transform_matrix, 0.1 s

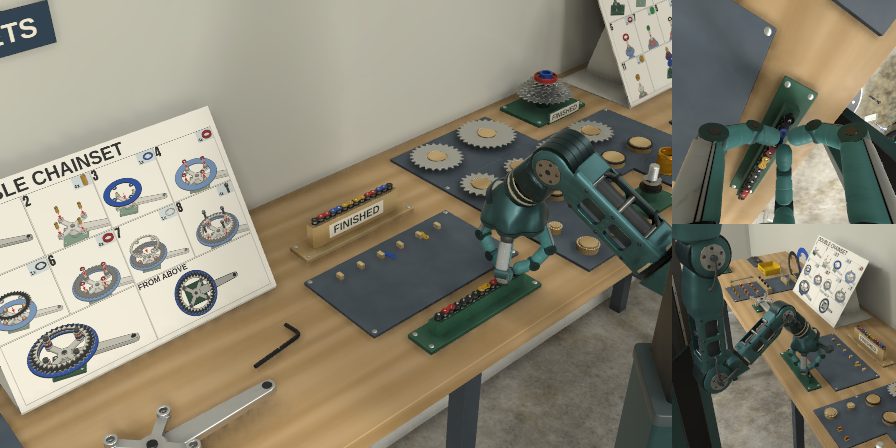R 251 219 37, 0 0 -100, -75 -66 0, 11, tips 0 -14 136, 12 7 136, -12 7 136. Base. Camera -808 364 843, 82 9 -56, 9 -100 -3
matrix: 0.664 -0.747 -0.003 0.251 -0.747 -0.664 0.003 0.219 -0.005 0.001 -1.000 0.037; gripper: 0.011; thumb: 0.000 -0.014 0.136; index: 0.012 0.007 0.136; middle: -0.012 0.007 0.136
base: 0.000 0.000 0.000

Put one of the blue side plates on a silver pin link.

matrix: 0.658 -0.753 -0.004 0.251 -0.753 -0.658 0.003 0.219 -0.005 0.001 -1.000 0.033; gripper: 0.009; thumb: 0.000 -0.014 0.135; index: 0.011 0.005 0.135; middle: -0.011 0.007 0.135
